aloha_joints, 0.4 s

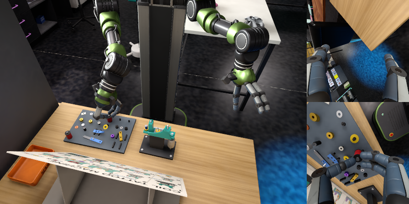R joints -25 -5 89 -40 -62 -112, 463 -118 887, 5 -3 -100, -86 50 -6, 8, tips 0 -13 128, 12 13 130, -12 12 130. L joints 29 -16 118 0 -97 0, 413 403 1009, 61 33 -72, -63 -34 -69, 126, tips 0 75 145, 12 -74 147, -12 -74 147. Torso joints 816. Base. Camera 952 165 1533, -68 -13 -72, -20 98 1
[0.502, -0.285, 2.057, -0.002, -1.700, -0.003, 1.00, 0.000, 0.075, 0.145, 0.012, -0.074, 0.147, -0.012, -0.074, 0.147, -0.436, -0.088, 1.549, -0.694, -1.080, -1.958, 0.07, 0.000, -0.013, 0.128, 0.012, 0.013, 0.130, -0.012, 0.012, 0.130, 0.816, 0.000, 0.000, 0.000]

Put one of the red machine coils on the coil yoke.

[0.502, -0.285, 2.057, -0.002, -1.700, -0.003, 1.00, 0.000, 0.075, 0.145, 0.012, -0.074, 0.147, -0.012, -0.074, 0.147, -0.438, -0.089, 1.562, -0.690, -1.090, -1.965, 0.00, 0.000, -0.009, 0.127, 0.012, 0.009, 0.129, -0.012, 0.009, 0.129, 0.816, 0.000, 0.000, 0.000]
